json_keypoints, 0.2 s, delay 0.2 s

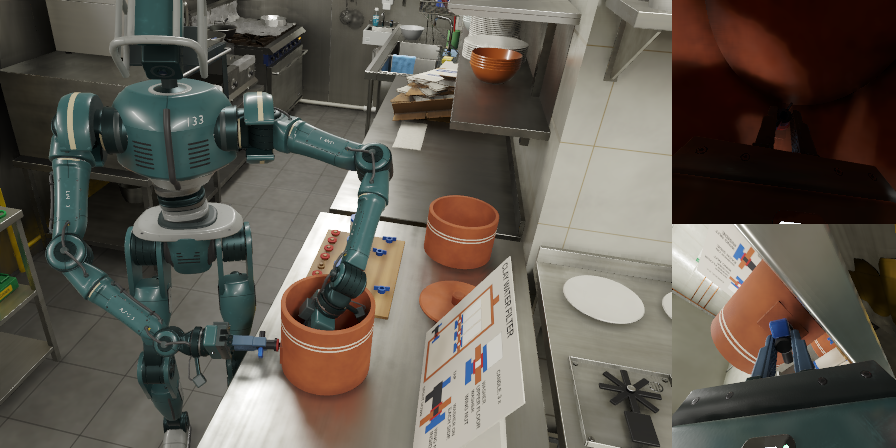R 448 194 49, 15 99 1, -49 8 -87, 20. L 462 278 59, -9 -49 -87, 99 -15 -1, 19. Base. Camera 1376 187 919, -85 15 -51, 15 99 4
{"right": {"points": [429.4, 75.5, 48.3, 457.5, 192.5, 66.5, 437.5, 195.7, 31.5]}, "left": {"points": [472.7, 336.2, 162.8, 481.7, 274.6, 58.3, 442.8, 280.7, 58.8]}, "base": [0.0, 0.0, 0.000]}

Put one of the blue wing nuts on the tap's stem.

{"right": {"points": [429.5, 76.2, 48.2, 452.4, 194.1, 57.7, 442.4, 195.7, 40.1]}, "left": {"points": [471.5, 329.2, 161.1, 470.4, 267.9, 57.5, 450.6, 270.9, 57.8]}}
